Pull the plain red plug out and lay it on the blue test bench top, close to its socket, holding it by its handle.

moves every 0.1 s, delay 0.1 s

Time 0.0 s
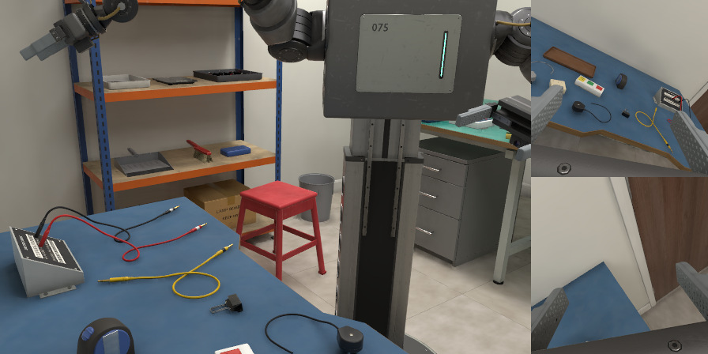C517 R374516516415550480482509598110e466454484 L588541442413514454452474583110e701563488

hold
R500504496500499500500
R500510490500497500500
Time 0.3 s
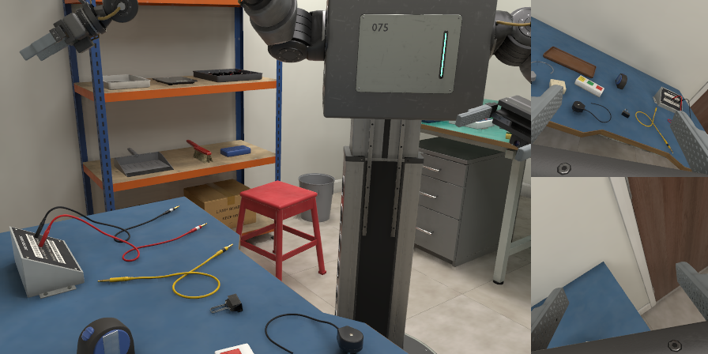C517 R374516516415550480482509598110e466454485 L588541442413514454452474584110e701563488

R501519480499495499500
R503527470499492499489
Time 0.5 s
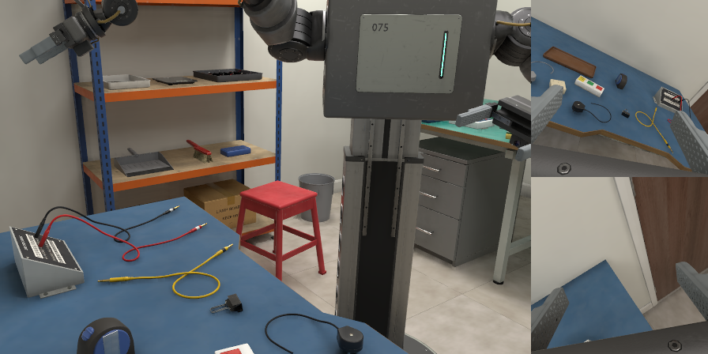C517 R375518514416550478480509598110e465455484 L588541442413514454452474584110e701563488

R507533464500490499500
R512535461500490499486
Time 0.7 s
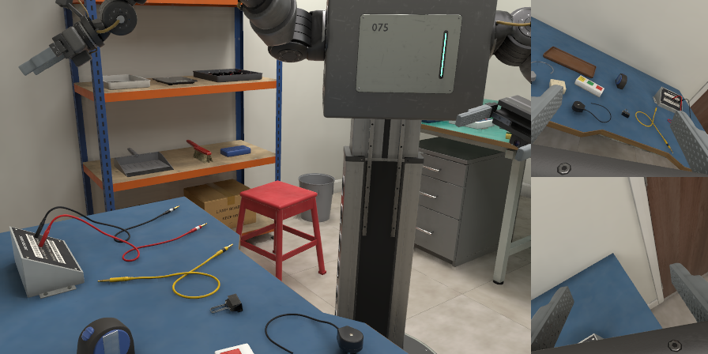C517 R375524507418550473474509596099e465458482 L588541442413514454451474583110e701563488

R516536461500490499500
R520536461500490499486
